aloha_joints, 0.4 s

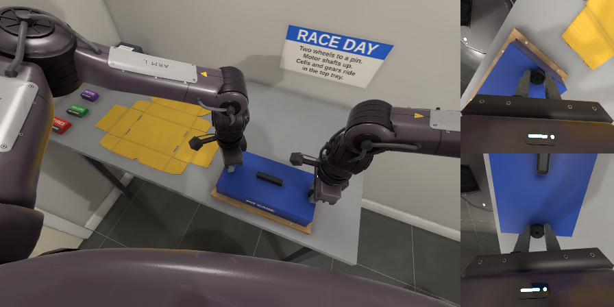R joints 101 49 -120 121 -67 -5 -104, 379 -197 86, 0 0 -100, 99 -11 0, 25. L joints 97 18 -114 98 -67 4 99, 447 50 87, 0 0 -100, 94 34 0, 25. Torso joints 731. Base. Head 7 57. Camera 125 8 648, 54 7 -84, 12 -99 0
[1.696, 0.323, -1.992, 1.704, -1.174, 0.069, 1.720, 0.23, 1.767, 0.863, -2.102, 2.118, -1.175, -0.087, -1.823, 0.23, 0.731, 0.000, 0.000, 0.000, 0.121, 0.994]

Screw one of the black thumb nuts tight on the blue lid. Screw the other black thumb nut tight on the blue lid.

[1.816, 0.273, -2.125, 1.736, -1.053, 0.154, 0.898, 0.14, 1.730, 0.883, -2.034, 2.123, -1.225, -0.091, -0.937, 0.14, 0.725, 0.000, 0.000, 0.000, 0.120, 0.994]
